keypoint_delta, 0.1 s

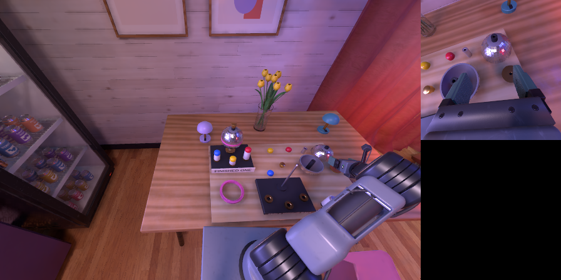R 652 642 455, 10 57 82, 99 1 -13, 80. Base. Camera 776, 0 73 68, 100 0 0

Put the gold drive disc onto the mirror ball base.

R533547508502487510502484510 B500500500
